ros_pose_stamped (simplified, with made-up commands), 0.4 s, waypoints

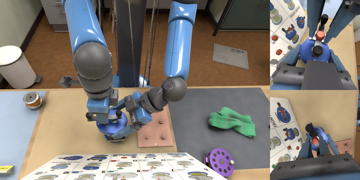R 545 -6 132, 0 0 -100, -100 -8 0, 26. L 538 25 79, 25 -75 -62, -95 -31 0, 86. Base. Camera 797 95 600, -61 -3 -79, -10 99 4
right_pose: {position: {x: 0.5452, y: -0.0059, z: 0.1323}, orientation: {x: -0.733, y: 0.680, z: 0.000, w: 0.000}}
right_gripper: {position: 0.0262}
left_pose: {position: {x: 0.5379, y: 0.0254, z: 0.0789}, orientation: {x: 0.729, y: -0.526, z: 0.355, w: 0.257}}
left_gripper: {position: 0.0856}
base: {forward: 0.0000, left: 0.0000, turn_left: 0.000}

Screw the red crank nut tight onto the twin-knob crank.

right_pose: {position: {x: 0.5448, y: -0.0054, z: 0.1325}, orientation: {x: -0.962, y: 0.273, z: 0.001, w: 0.000}}
left_pose: {position: {x: 0.5378, y: 0.0258, z: 0.0786}, orientation: {x: 0.729, y: -0.526, z: 0.355, w: 0.257}}
left_gripper: {position: 0.0777}
base: {forward: 0.0001, left: 0.0000, turn_left: 0.000}
